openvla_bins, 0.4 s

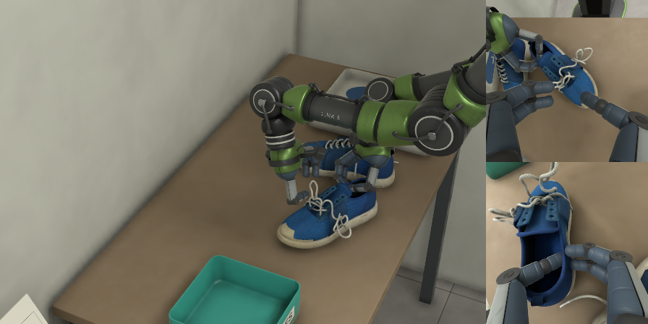R 234 64 1873, -57 80 17, -50 -51 70, 1, tips 0 -10 129, 12 6 129, -12 10 130. L 142 51 1726, 45 54 71, -26 84 -47, 35, tips 0 27 129, 12 -25 131, -12 -25 130. Base. Camera 1213, -1 -81 -59

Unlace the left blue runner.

128 128 128 128 128 128 0 128 128 128 128 128 128 128 128 128 123 132 145 149 152 168 69 128 128 128 128 128 128 128 128 128 128 128 128
